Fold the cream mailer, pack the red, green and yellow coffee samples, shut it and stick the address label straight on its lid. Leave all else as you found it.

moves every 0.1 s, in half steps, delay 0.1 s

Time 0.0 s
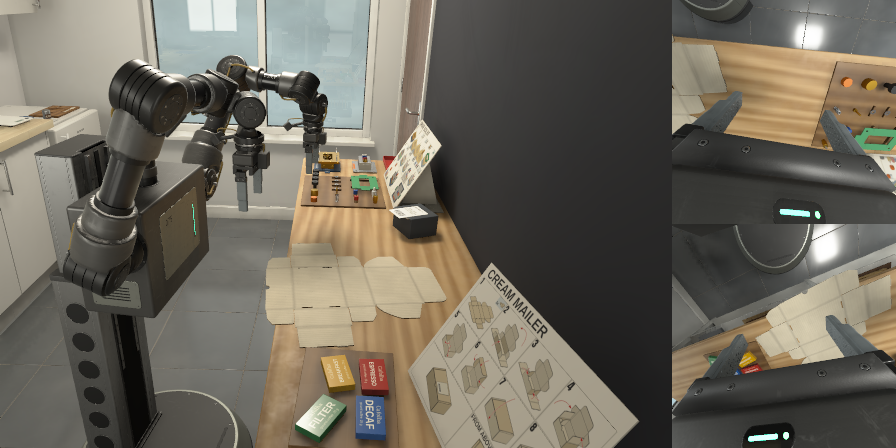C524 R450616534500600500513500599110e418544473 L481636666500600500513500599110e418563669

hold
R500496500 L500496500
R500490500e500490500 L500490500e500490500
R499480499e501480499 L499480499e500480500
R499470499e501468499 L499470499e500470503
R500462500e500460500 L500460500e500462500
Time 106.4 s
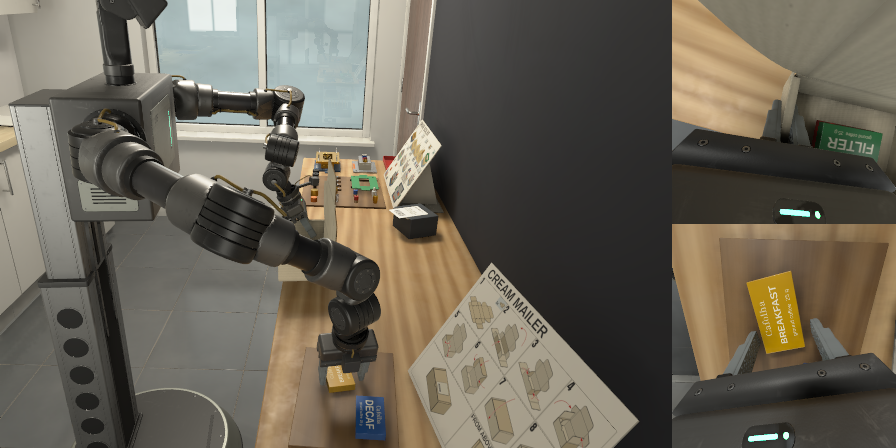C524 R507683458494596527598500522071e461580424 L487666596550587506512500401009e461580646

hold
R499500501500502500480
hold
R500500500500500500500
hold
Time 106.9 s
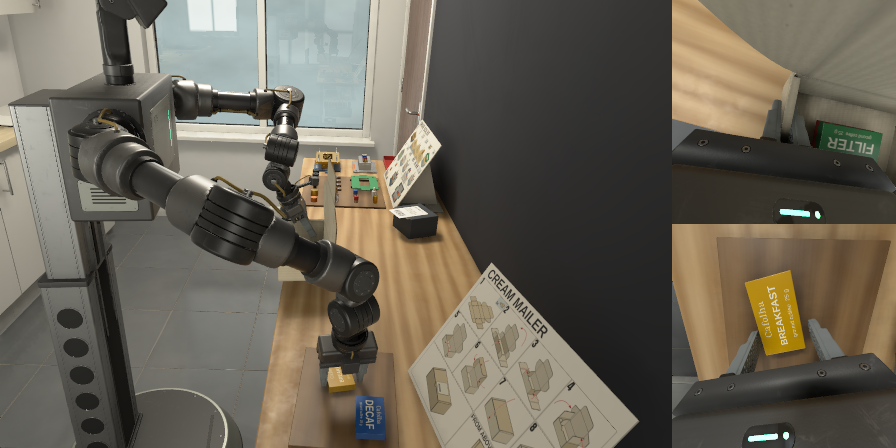C524 R507683458494596527598500521055e462580424 L487666596550587506512500401009e461580646

hold
hold
R500498500500500500496
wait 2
R497500500
hold
R500496500
R500478500
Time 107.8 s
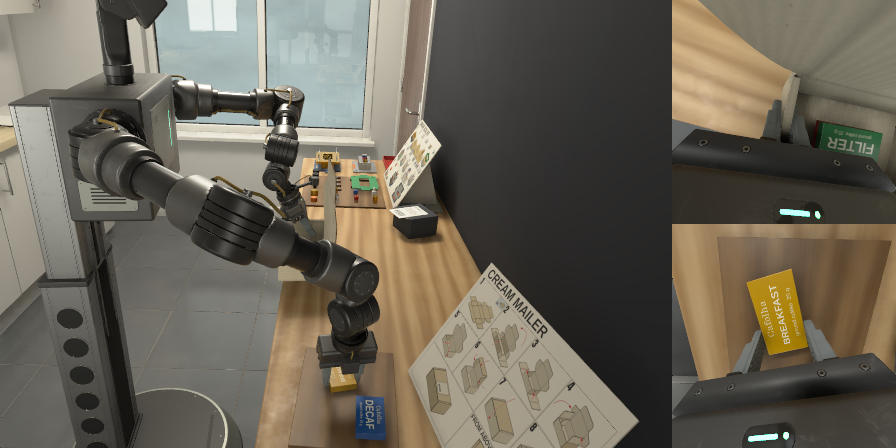C524 R507683458494596527598500521054e461580424 L487666596550587506512500401009e461580646

R499456501e494466492
R496428507
R491408513
R481404526500502500500
R475410542
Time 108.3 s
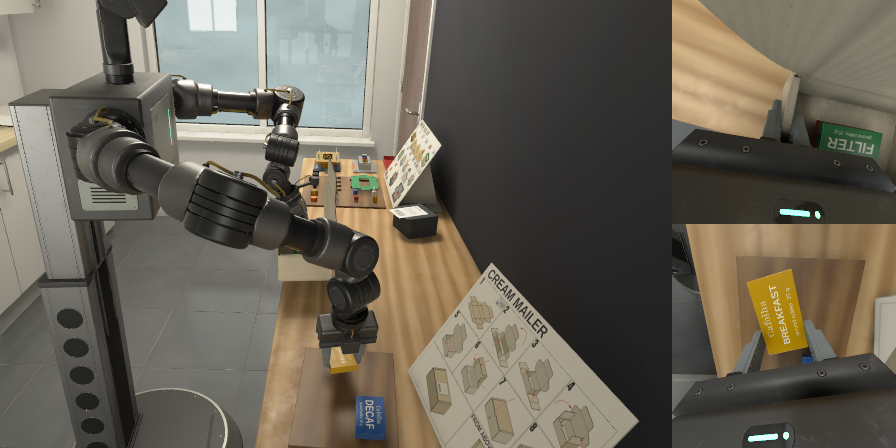C524 R506667460495596527598500521054e458569419 L487666596550587506512500401009e461580646

R467424556500502503500
R463434569500502503500
R460446578
R462454585500502500500
R461466589e518480522
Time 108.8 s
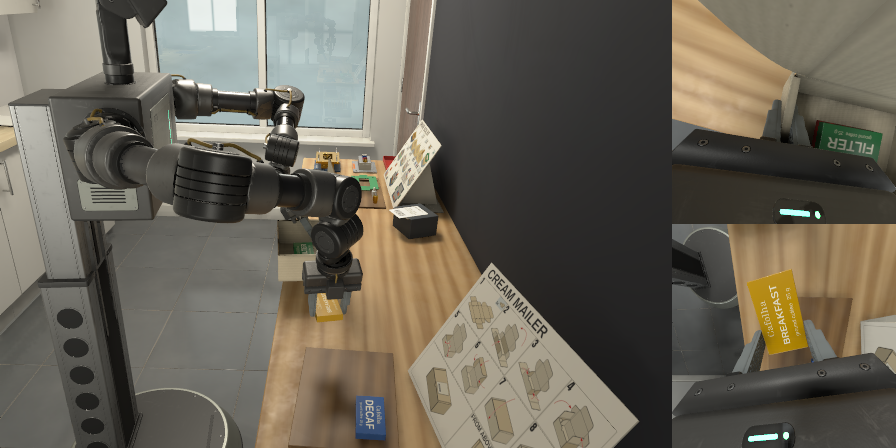C524 R498650474495596527598500519054e457562419 L487666596550587506512500401009e461580646

R462472593501504501500e525478535
R464478595
R466482595500502500500
R469486597500502500500
R472490600
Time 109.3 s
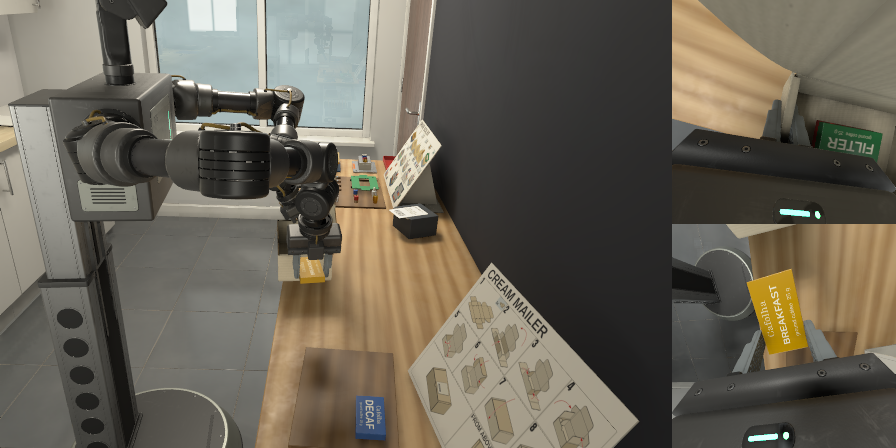C524 R487642502496596527599500516054e466557432 L487666596550587506512500401009e461580646

R475494600503502500500
R476496601
R481498600500502500500e538494588
R484502600500504500500e534492598
R486506602
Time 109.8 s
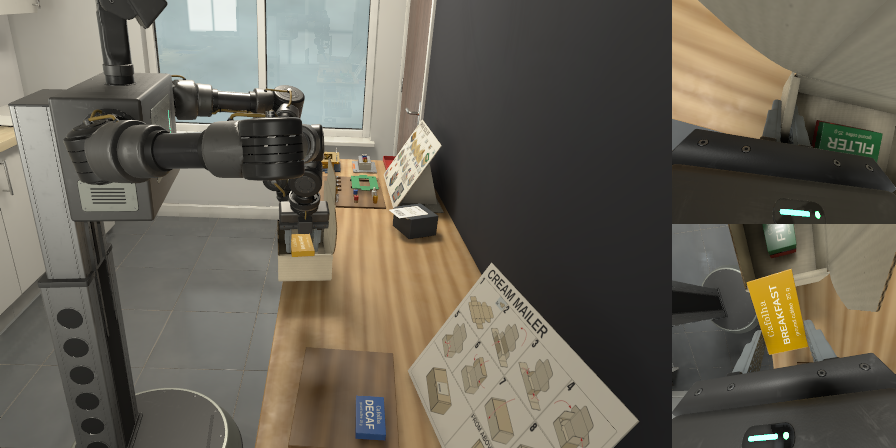C524 R481641528496596527599500514054e477556454 L487666596550587506512500401009e461580646

R491508604
R496512601500502500500
R500518599
R506534590
R510550578
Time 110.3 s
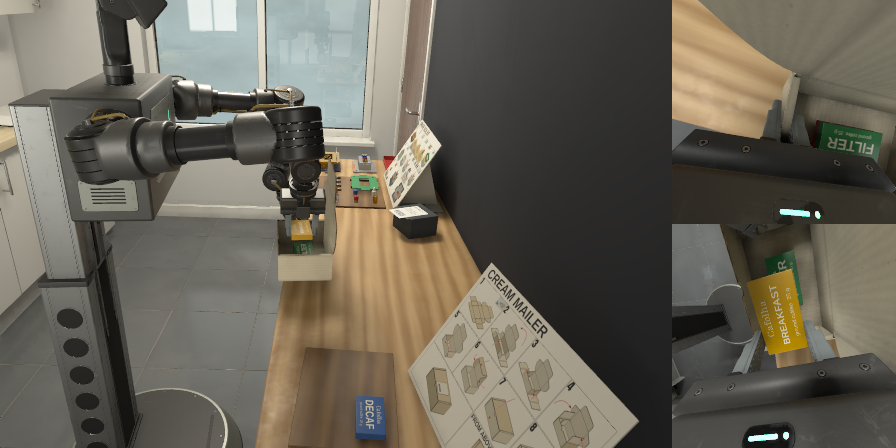C524 R480645555496596527599501512054e482560481 L487666596550587506512500401009e461580646

R509570546
R505580515501502499500
R500564497
R500534494501500499512
R500512497
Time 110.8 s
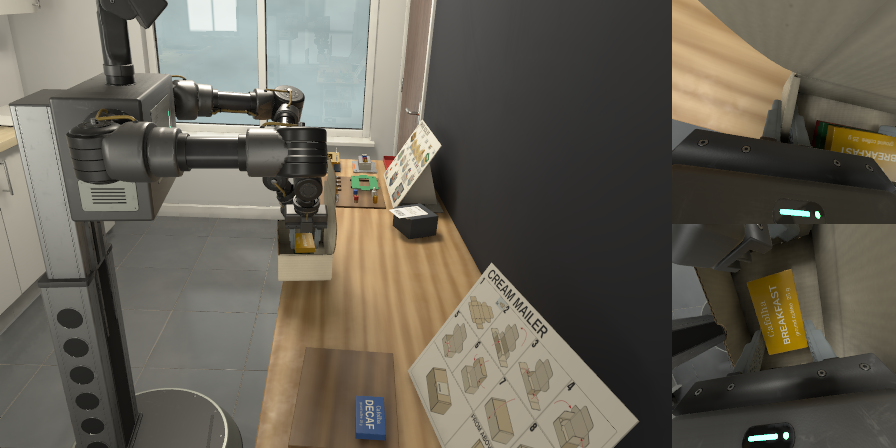C524 R482662564497596527599500511054e483572488 L487666596550587506512500401009e461580646

hold
hold
R500500500
hold
hold
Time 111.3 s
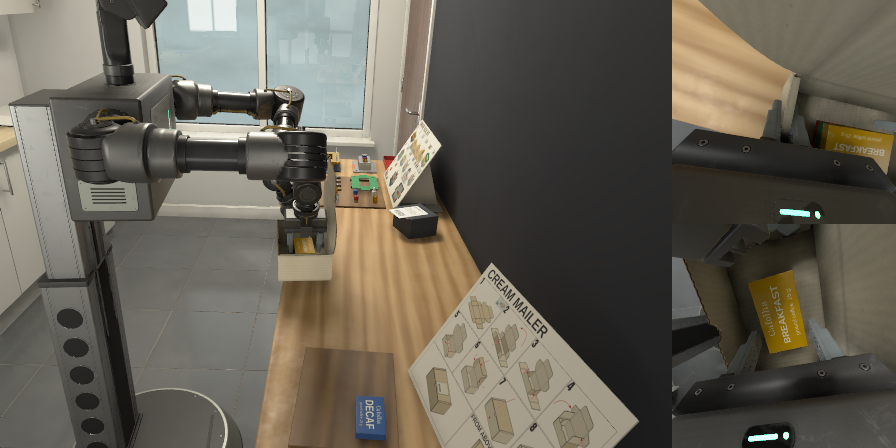C524 R481663564497596527599500512066e483573488 L487666596550586506512500401009e461580646

hold
hold
hold
R500476500
R499452499
R499440499
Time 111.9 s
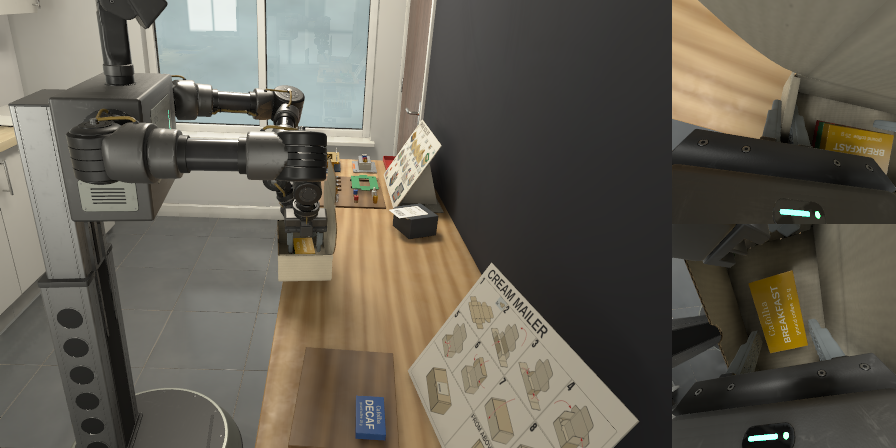C524 R482661564497596527599500512066e483571488 L487666596550587506512500401009e461580646

R498440496501500501494e497450489
R502440474507504501500e497458451
R507442446514510500491
R509454423520512499500
R513466413520512499494
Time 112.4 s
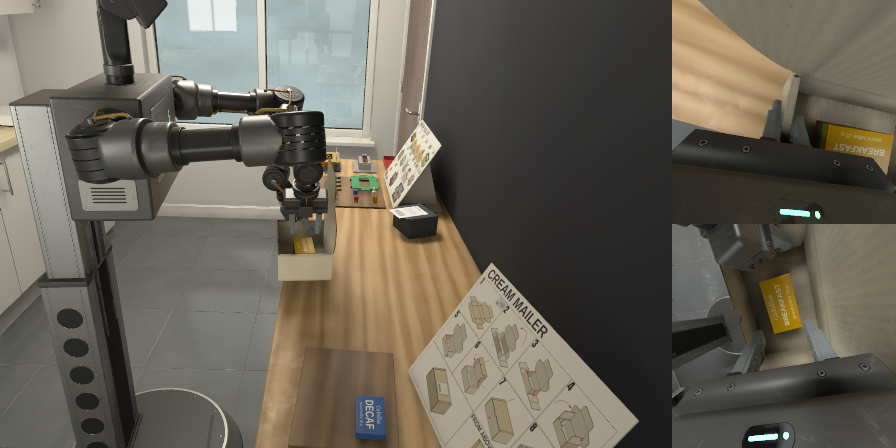C524 R482644556499594534600499507055e481561470 L487666597550587506512500401009e461580646

R513476410518512501500
R514480412518512501495
R515486413520512499500
R515488410518512498496e441518376
R515492408517510499500e434516386
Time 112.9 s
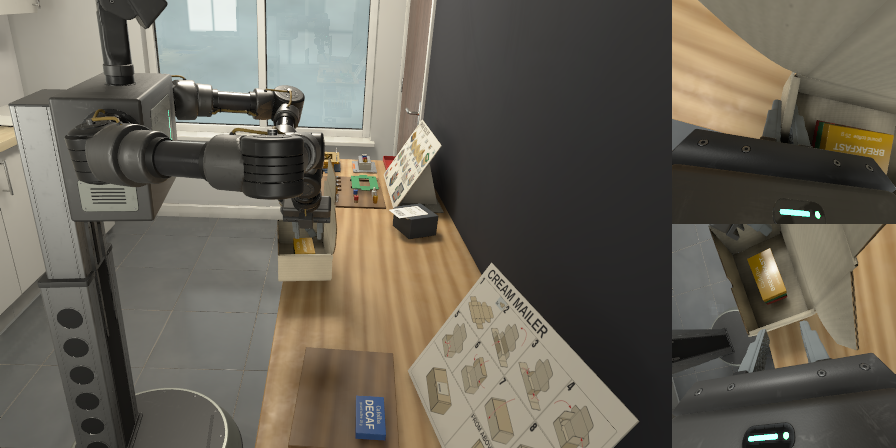C524 R486639535503587549600498496044e473564441 L487666597550586506512500401009e461580646

R517492409518510501500e427520393
R515496410518512501500e422524399
R518494410520512499500e418520409
R517496412520512499500e417522422
R516498416517512499500
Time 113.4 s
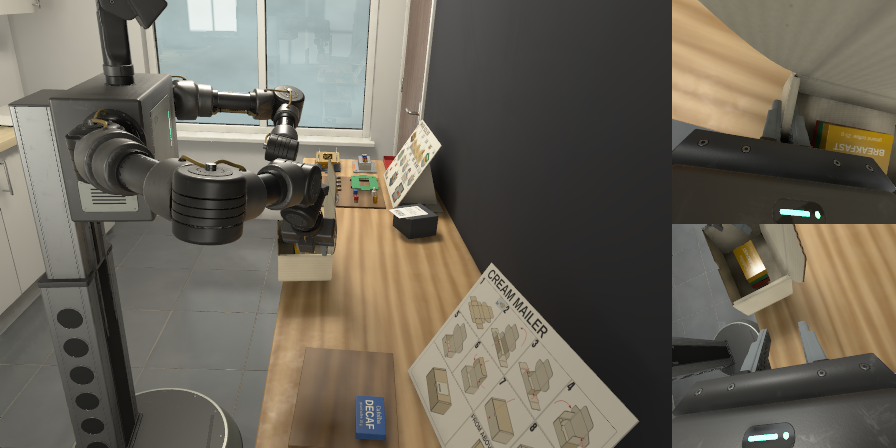C524 R491636508511576564599499485040e448571410 L487666596550586506512501401009e461580646

R510500446510506498500
R505498483504502498500
R501500501
hold
hold
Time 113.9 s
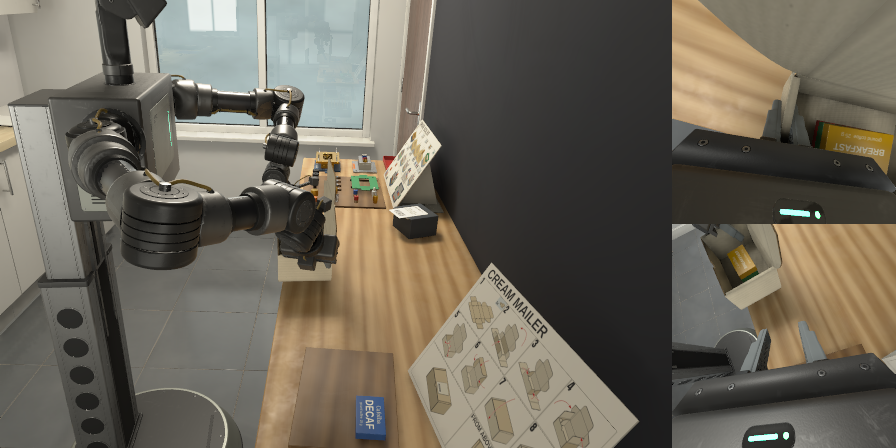C524 R492636499514572568598500480040e442572405 L487666596550587506512500401009e461580646

hold
hold
R497500500
hold
hold
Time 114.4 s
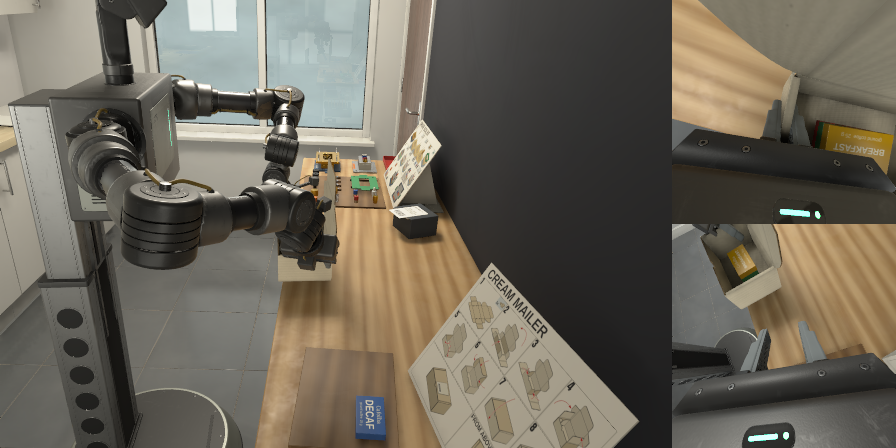C524 R492636498514572568598500480040e442572405 L487666596550586506512501401009e461580646

hold
hold
B496500496
B484500483
B470501469
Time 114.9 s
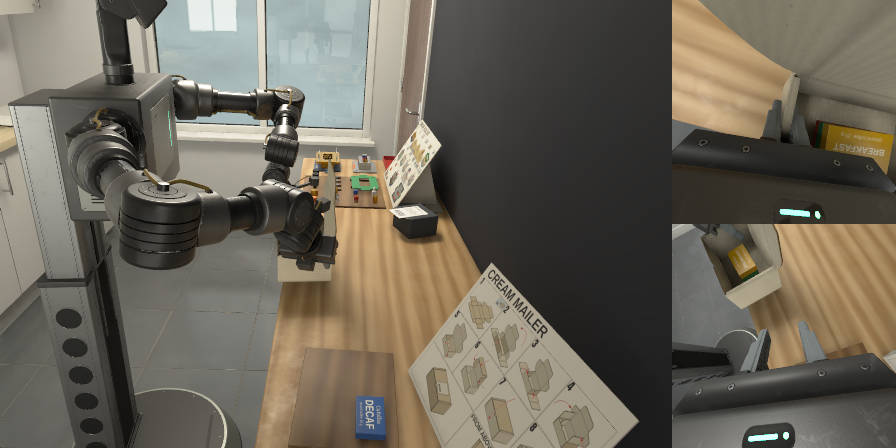C524 R490637496515572568598500479040e436572403 L486667594549587505510500400009e460580644

R489494495 B464501462
L487490493 B471501470
B485500485
L510506507
hold
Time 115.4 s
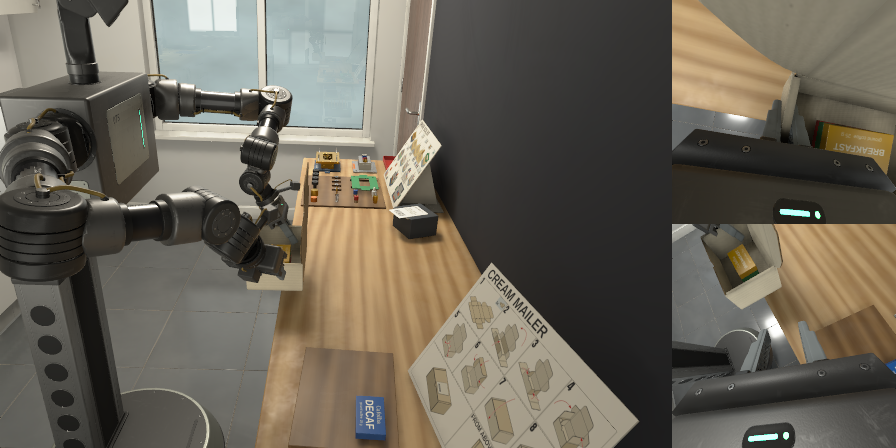C524 R470636483522571567595499470040e411572396 L475665581551586501501501400009e457580634

R511504505
hold
hold
hold
hold
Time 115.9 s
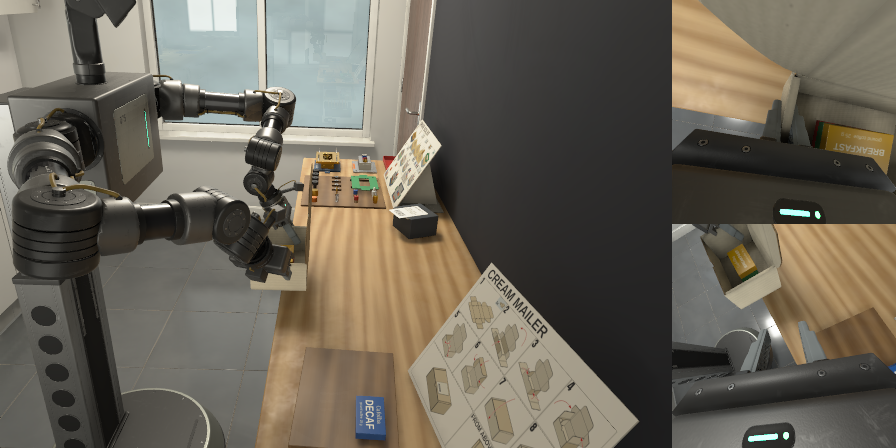C524 R471636484521572567595500470040e412572397 L476666582551586501501501400009e457580634

hold
hold
hold
R530506512511500497500 L525508488e501490490
R570514527522500494500 L559522478499500499500e505496480
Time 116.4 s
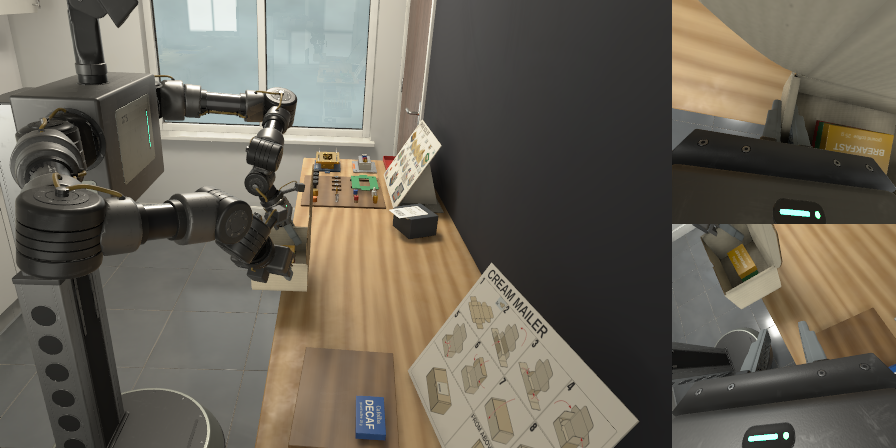C524 R474637485522570568595500470040e413574397 L478667582550586501501501400009e457579633

R590522535527500492500e546536530 L578530472499500499500e502510480
R590520532528500491500e546530532 L575530472499500499500e497532489
R583516534528500491500 L557532477
R578518534528500491500 L535540486
R582516533527502489500 L518530492
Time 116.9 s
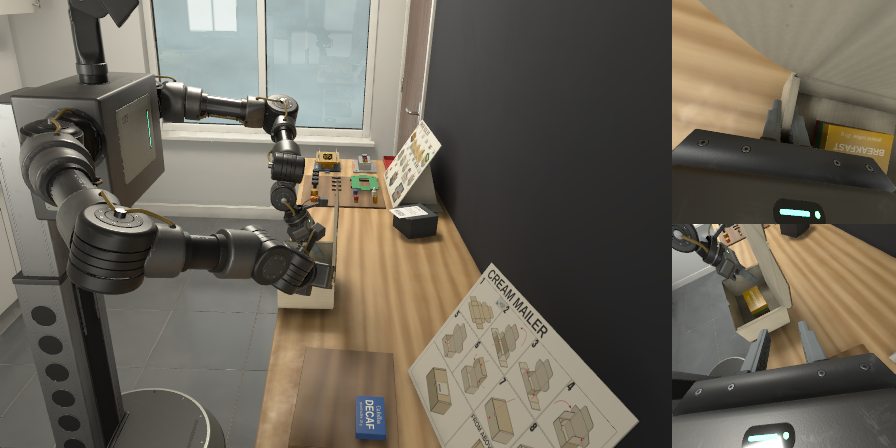C524 R497642494525549584596500471040e426585407 L495676575551586502502501400009e458586628

R584516530525500491516 L506520497
R583512523522494494500 L500510500
R576502522521486495517
R548498542515482495500
R519498564511484497500
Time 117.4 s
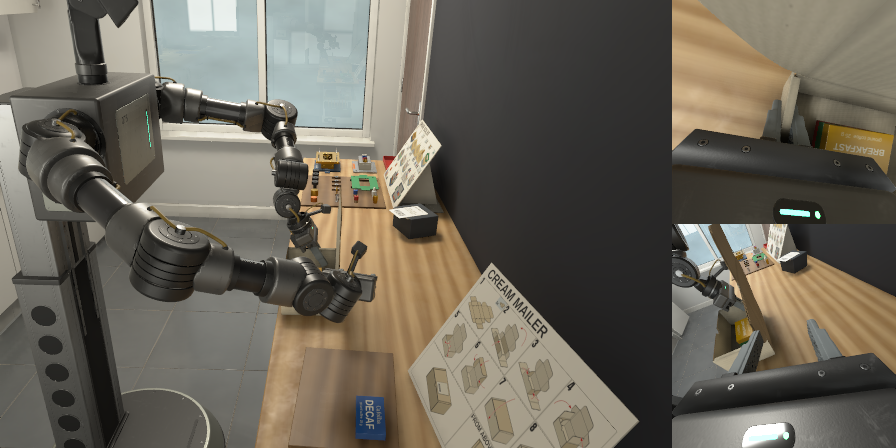C524 R517644502519530593598500480062e440596425 L496679575551586501501501400009e457588629

R503498549506490497500
R499498518 L499498499501500499500
hold
hold
hold
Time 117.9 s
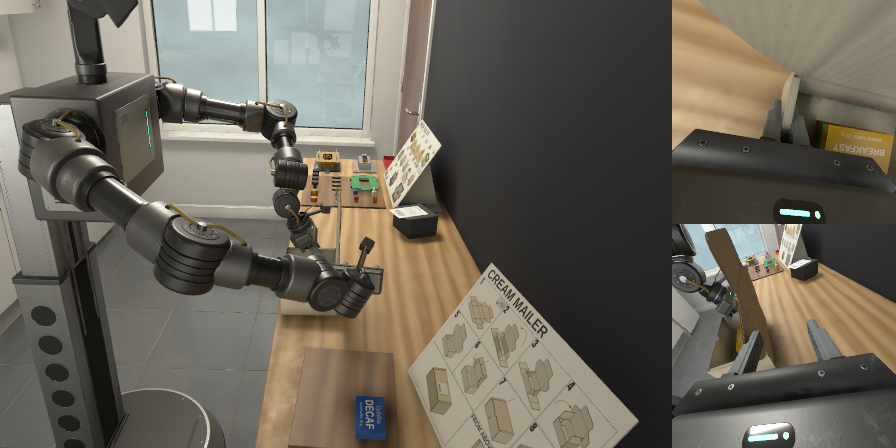C524 R517644508515527595599499484062e443597429 L496679575552586502501501400009e457588628

hold
R500500503 L500502503
L502502504
hold
hold
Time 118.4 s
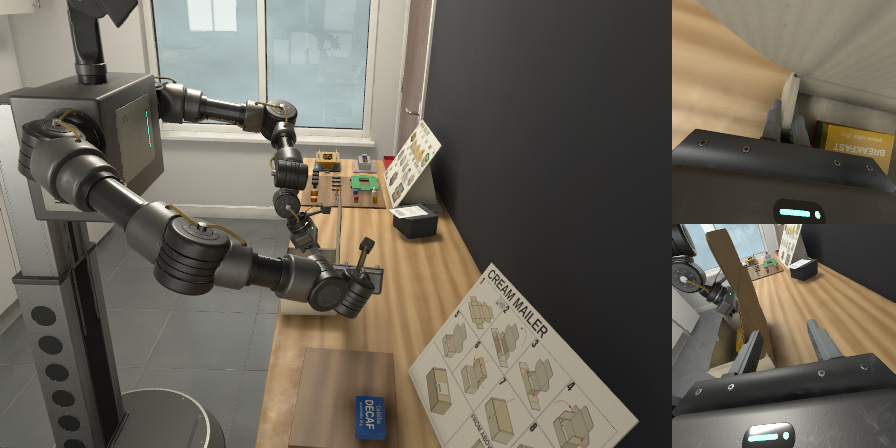C524 R517644509515527595599499484062e443597430 L496679575551586501501501400009e457588629

hold
R479498513504496501500
R456496527508494500500
R444498530510492498500
R446498532510490498500
R453498544508490500500
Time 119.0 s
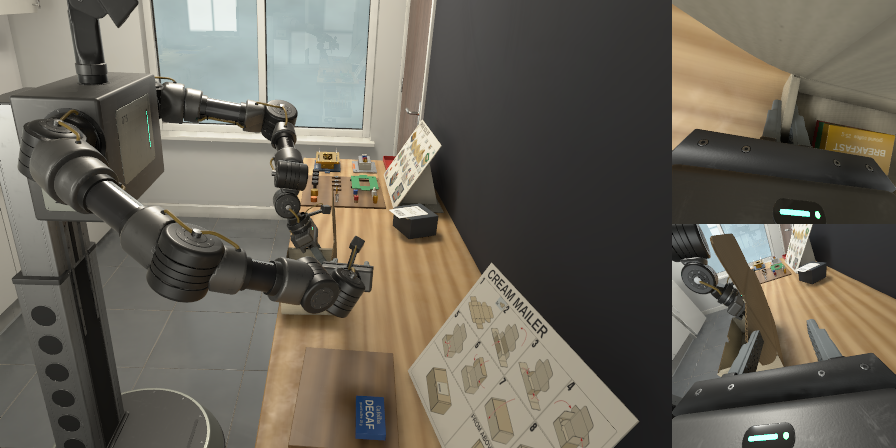C524 R509644513511522597599500488062e440600426 L496679576552585501501501400009e457588630

R465500561508490500500
R482498566511490500500
R497500565511490500500
R512500558511490500500
R517498552514492500476
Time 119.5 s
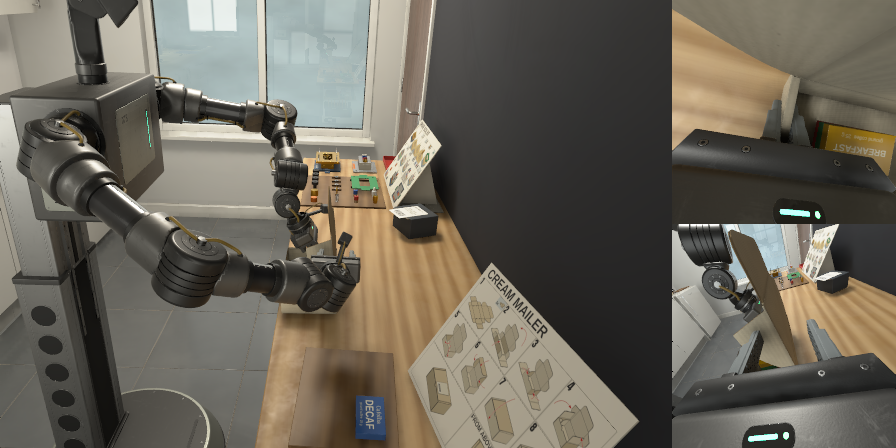C524 R503644526503515599600500497062e442604432 L496679576552585501501500400009e457588630

R507498542511496500500
R490498534508498500460
R488496530506500500463
R494498527
R499498518
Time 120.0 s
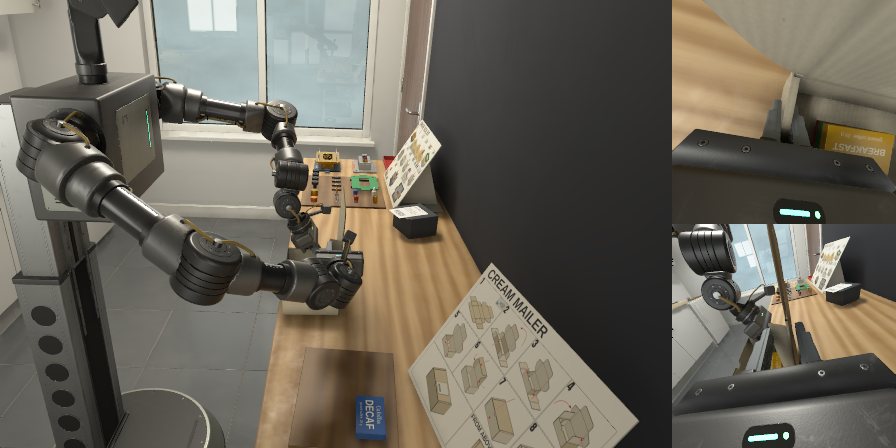C524 R504643537499505600600500501018e446610442 L496679575551586502502501400009e457588628

hold
hold
R500500500501500499492
R500500500501500499492
R500500500500502500494
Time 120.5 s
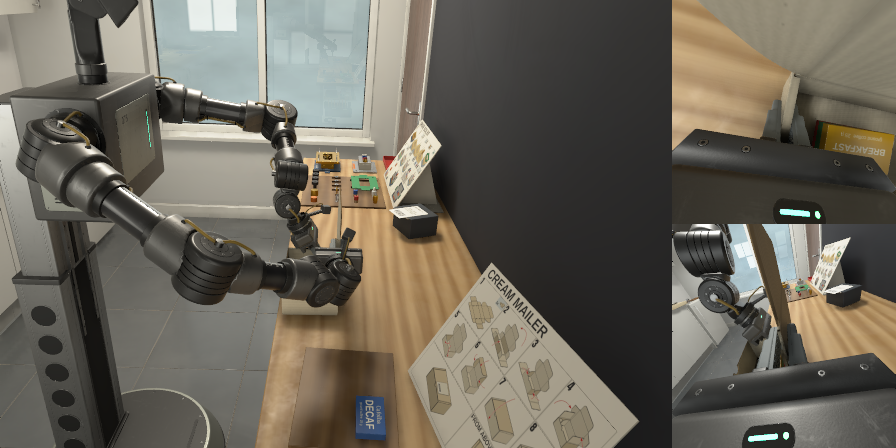C524 R504643538498505600600500502011e446610443 L496679575551586502501501400009e457588628

R500500500500502500495
R500500500500502500495
hold
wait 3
L499500501500500500521
hold
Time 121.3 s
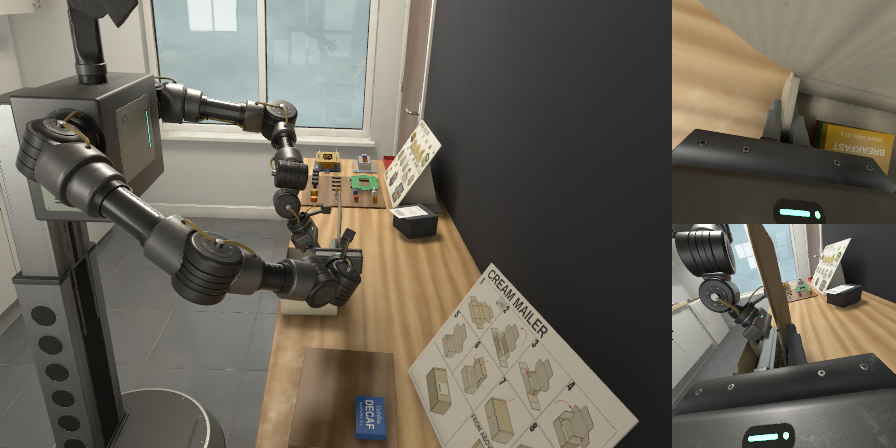C524 R504643538499505600600500501010e446610442 L496679575551586501501501400009e457588629

hold
hold
hold
hold
L486480500500506497500
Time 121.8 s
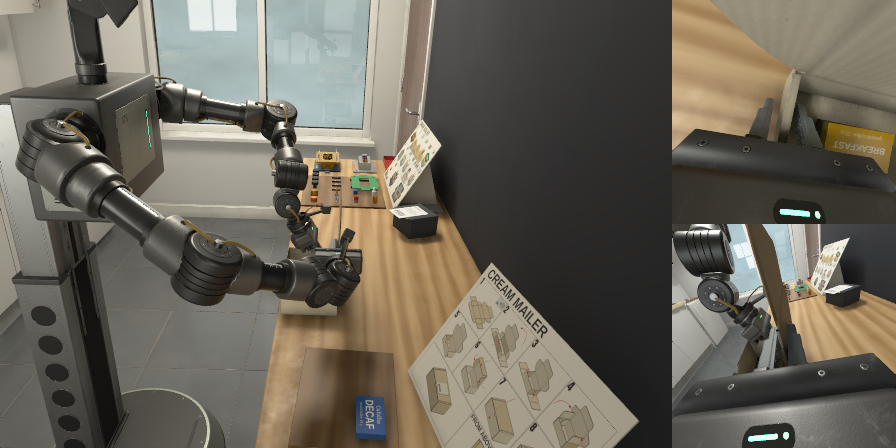C524 R504643538499505600600500501010e445610442 L496679576551586501501501400030e457588629

L462444503498518493500
R499498501 L451428506498524490500
L455438510497526489500
L466452510497524489500
L472456509498524490500
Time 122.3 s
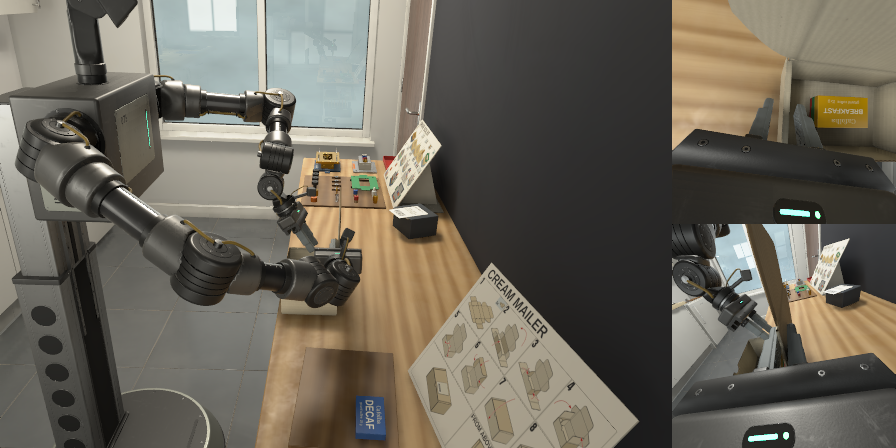C524 R503643539499505600600500501010e445610442 L486665577558581489482500402030e455580641

L479464513497526489500
L496472521493530488500
L507478531493532488500
L510478536491532486500
L511478535491532483500
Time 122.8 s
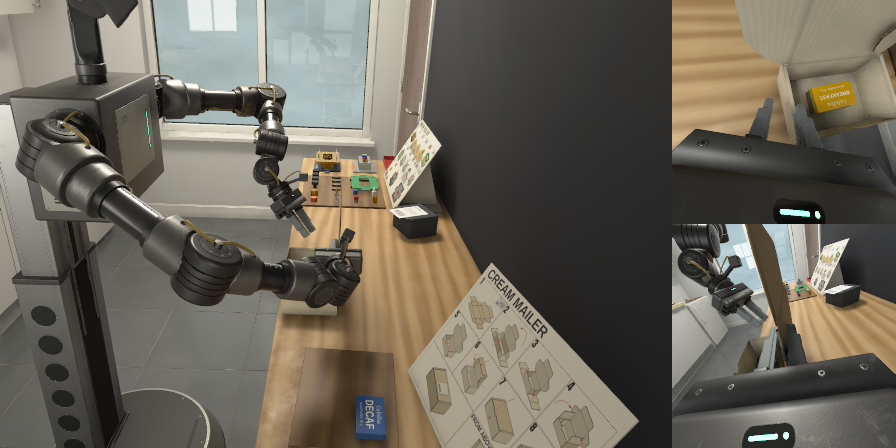C524 R504643539499505600600500501010e445610442 L485657583561573469456499410030e442582666

L512478534491534483500e422516586
L512476534491534483500
L510476534490534485500
L517480529488534486504
L532482522485534486500
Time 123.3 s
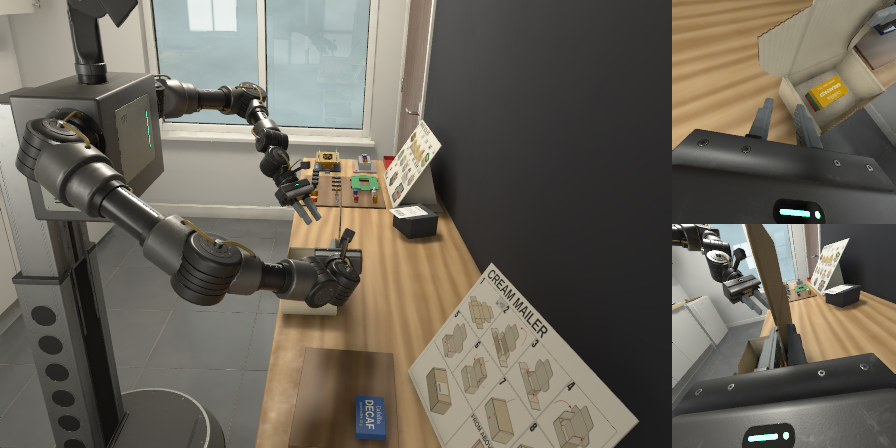C524 R504643539499505600600500501010e445610442 L488651592557562445431499428030e424585684

L544484514484532488506
L549484513483532489500
L546482513484534491503
L543482513484534491500
L542482514483532489500
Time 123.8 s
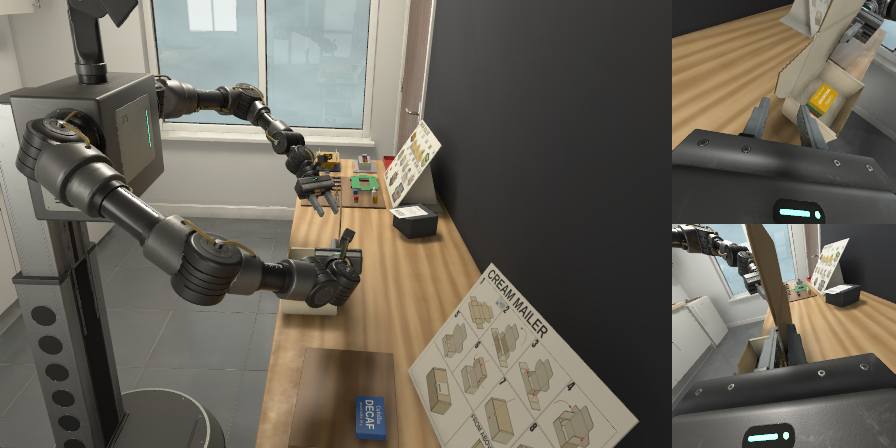C524 R504643539499505600600500501010e445610442 L500647596542547422412498452039e424586683

L542484514483532489500
L551486510484530491517
L566492499483524492500
L560498474483520495509
L535500442487518496500
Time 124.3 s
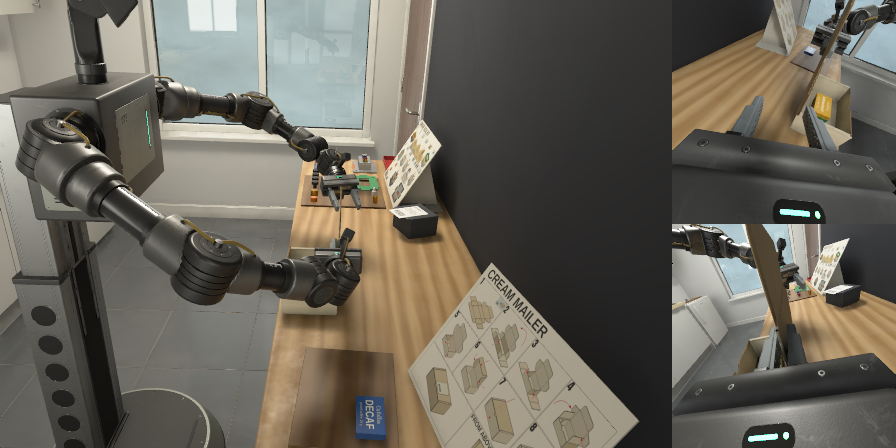C524 R504643539499505600600500501010e445610442 L515644596523531408403500475062e436593670

L499498436491516497500
L470496459491512497500
L453496478490510499500
L444498478490508499500
R502498504500502500500 L449498463490510499500
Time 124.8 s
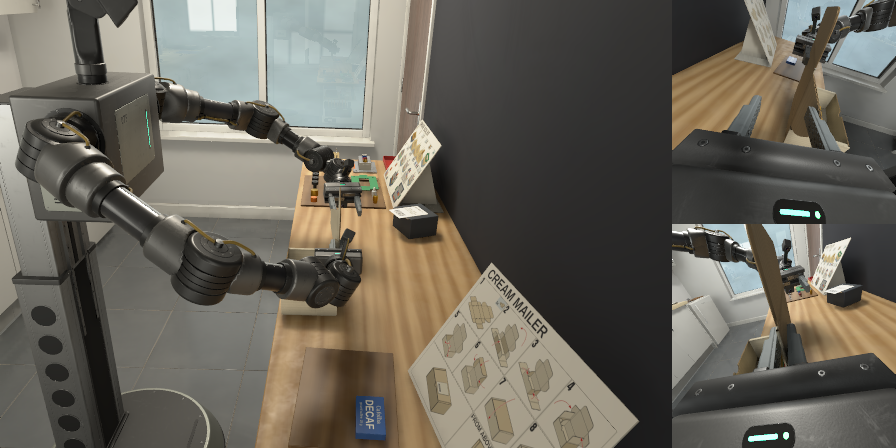C524 R503643538498505600600500502010e446610443 L508644585513522403401500487062e437597667

L460500446490510499500
L477500437490510499500
L491500437492510500500
L507500443490510499500
L520500453487510499500
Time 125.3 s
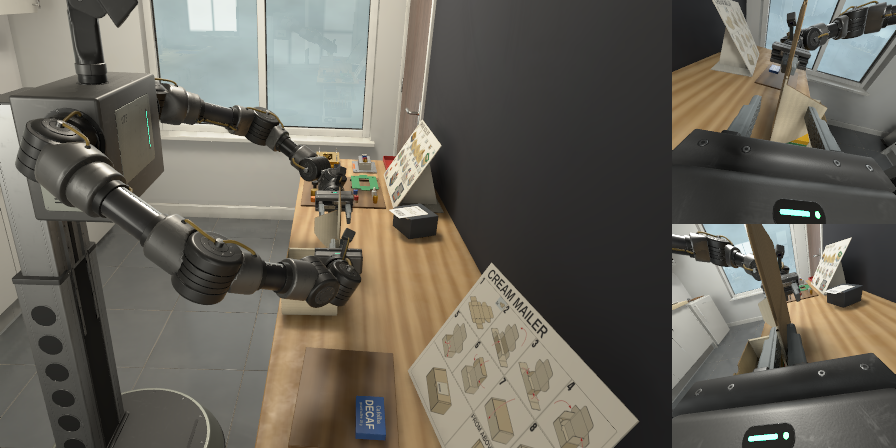C524 R503643538498505600600500502010e446610443 L503644572505514401400500495062e439601663

L516498457487506499476
L499498463489502500500
R499498501 L489496468493500499460
L491498472497500500460
L496496477500498500473
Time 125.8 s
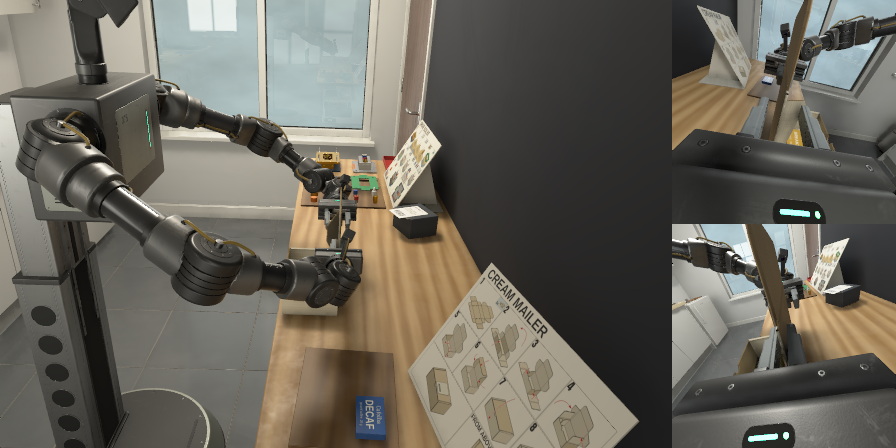C524 R504643538499505600600500501010e445610442 L503643561500505400400500500028e443608653

hold
L500500497500500500500
hold
L500500500500500500492
L500498500500500500492
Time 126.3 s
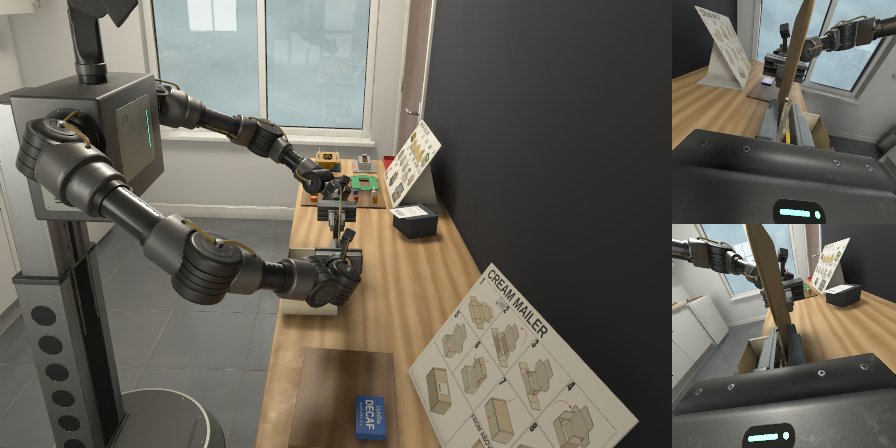C524 R503643538498505600600500502010e446610443 L503643560501505400400500499011e443608652

L499500499500500500495
L499500499500498500495
L499500499500498500495
hold
hold
R487502502501502484500 L487502499501500484500
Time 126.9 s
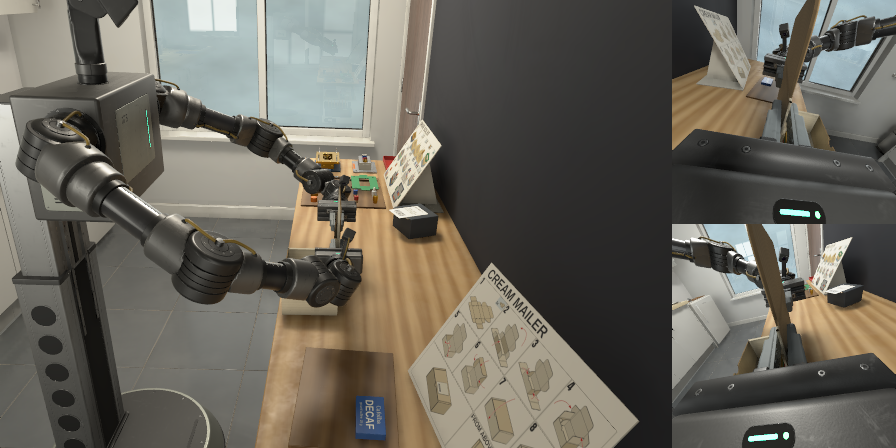C524 R503643538498505600600500502010e446610443 L503643560501505400400500499010e443608652

R473504499502502469500 L472504498500500467500
R465506500500502462500 L463506498500498462500
R465506500502502460500 L463506498500498462500
R466510501502502460500 L466510498500500462500
R469514501502502463500 L469514498500500462500
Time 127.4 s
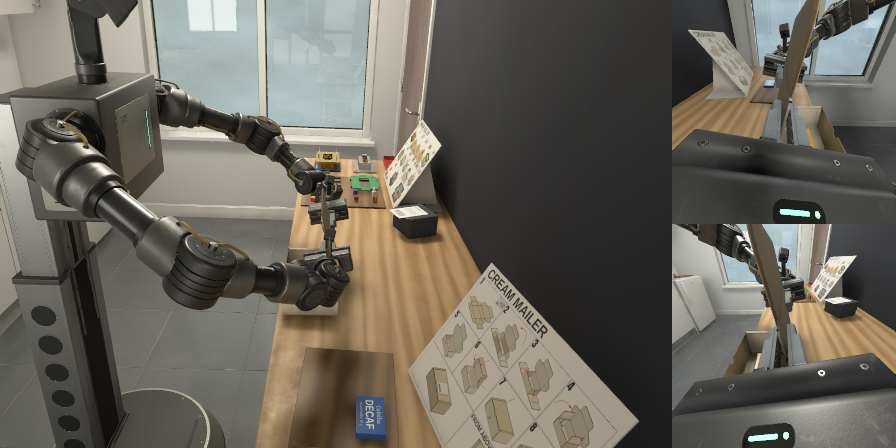C524 R496645538500505600596471502011e443610436 L496645560502505400404529499010e440607658

R472518501502502463500 L470518500500500462500
R472518501502502463500 L472518498500498462504
R472520501503502462500 L472522498500498462500
R475524501502502463500 L473524499499500463500
R477526501502502463500 L474526498499500463500
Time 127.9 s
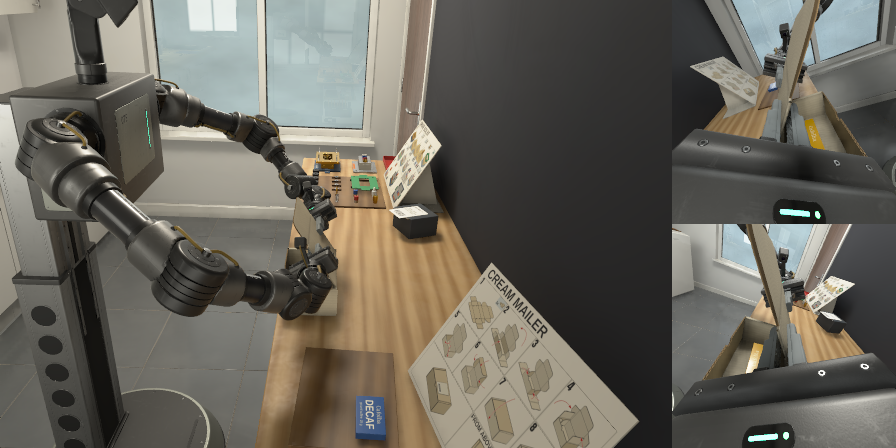C524 R488649538502505600579439502011e440611433 L488649560504504400421561499010e438608660

R480526501502502466500 L479526499499500466512
R489518500502502480500 L487520499499500480500e501504496
R494510500
L501500499
hold
